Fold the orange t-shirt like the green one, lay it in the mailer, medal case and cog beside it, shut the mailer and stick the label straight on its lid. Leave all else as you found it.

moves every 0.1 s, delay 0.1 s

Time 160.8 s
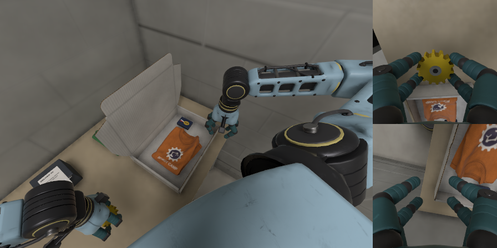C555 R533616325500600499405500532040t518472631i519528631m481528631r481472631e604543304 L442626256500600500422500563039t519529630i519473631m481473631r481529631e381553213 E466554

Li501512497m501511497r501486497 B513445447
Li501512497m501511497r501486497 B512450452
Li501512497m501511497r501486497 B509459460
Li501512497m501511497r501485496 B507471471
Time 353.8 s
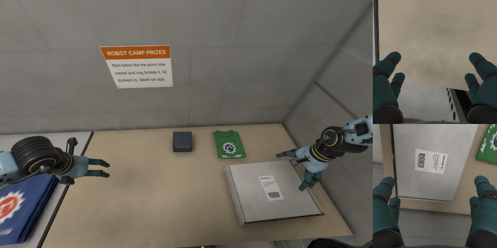C549 R604633308500600507474494596112t519434631i519566631m481566631r481434631e597508274 L413627301496598521598500521099t519558631i519443632m481442631r481558631e372555229 E497549

hold
hold
hold
hold
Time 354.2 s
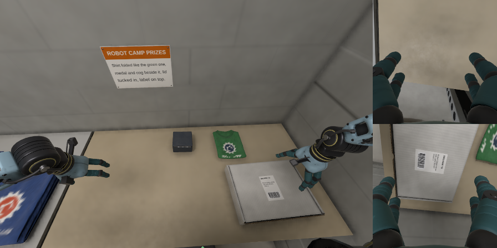C549 R604633308500600507474494596112t519434631i519566631m481566631r481434631e597508274 L413627301496598521598500521099t519558631i519443632m481442631r481558631e372555229 E497549

done
